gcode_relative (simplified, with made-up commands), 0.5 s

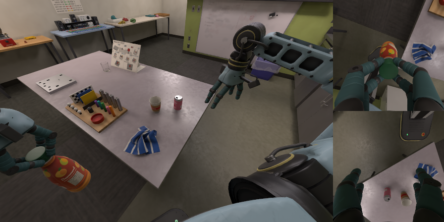R 374 -414 1115, 0 0 -100, 0 100 0, 112, tips 19 -66 131, 19 66 131, -19 66 131, -19 -66 131. L 376 187 1147, -1 0 -100, 74 -67 -1, 16, tips 19 16 130, 19 -16 130, -19 -12 130, -19 12 130. Base. Camera 127 -35 1425, 64 -31 -71, -43 -90 0

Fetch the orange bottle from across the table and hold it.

T1 G91 G1 X0.0 Y-0.1 Z-0.1
T2 G91 G1 X0.0 Y-0.1 Z0.0 A0.0 B0.0 C0.0 S0.4
M100 (base) -1.0 8.3 -0.2
